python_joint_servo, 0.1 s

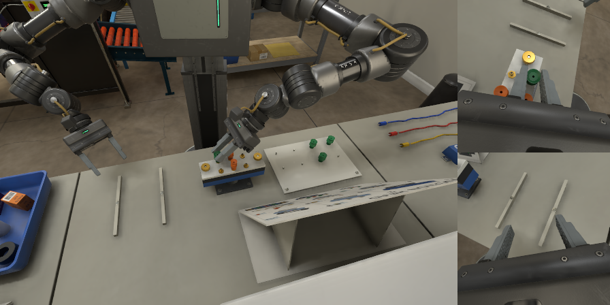R joints 29 65 -49 127 -35 -22 -107, 469 -249 916, 53 55 -65, 71 -71 -1, 72. L joints 78 44 -101 124 -27 -20 -97, 463 71 944, 27 -70 -66, -93 -36 -1, 21. Torso joints 764. Camera 867 92 1429, -64 2 -76, 2 100 0
right.servo_j([0.508, 1.143, -0.850, 2.220, -0.610, -0.390, -1.859])
right.gripper.move(0.072)
left.servo_j([1.361, 0.760, -1.768, 2.173, -0.474, -0.352, -1.696])
left.gripper.move(0.021)
torso.move(0.764)

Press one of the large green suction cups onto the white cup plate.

right.servo_j([0.508, 1.143, -0.850, 2.218, -0.610, -0.389, -1.860])
left.servo_j([1.364, 0.757, -1.770, 2.173, -0.481, -0.355, -1.689])
left.gripper.move(0.000)
